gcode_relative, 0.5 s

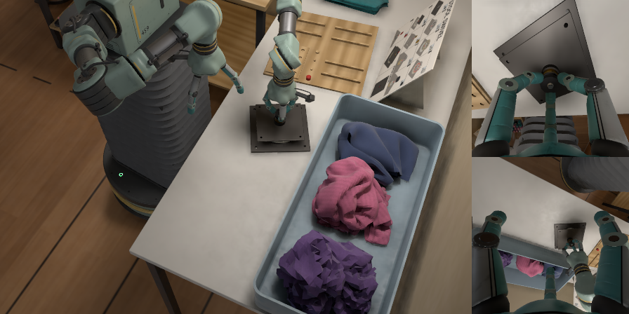R 444 -183 1117, 0 0 -100, 0 100 0, 142, tips 0 -82 147, 71 41 147, -71 41 147. L 556 23 869, 0 0 -100, 56 -83 0, 27, tips 0 22 146, 19 -10 146, -19 -10 146. Base. Camera 987 -871 2110, -31 46 -83, 84 54 -2

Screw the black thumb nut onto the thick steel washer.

T2 G91 G1 X-0.5 Y0.2 Z0.2 A0.3 B0.1 C-55.7 S12.3
